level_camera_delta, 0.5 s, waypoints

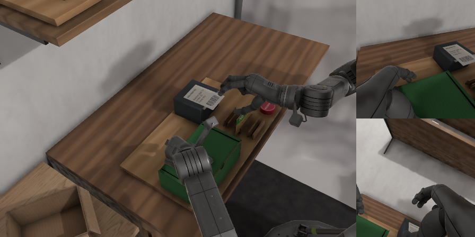R 109 648 684, -72 67 20, -56 -72 40, 56, tips 15 11 124, 24 82 126, 6 83 125, -10 40 66, -22 39 59. L -2 736 577, 39 82 42, 78 -5 -63, 96, tips 16 7 123, 24 -104 125, 6 -104 126, -10 -40 66, -22 -39 59. Base. Camera 840, -4 72 69, 100 6 0

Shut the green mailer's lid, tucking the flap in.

R503534590499498498501t500500500i500500500m500500500l500500500 L501504500500500501499t496498500i500500501m500500500l501500499 B500500500
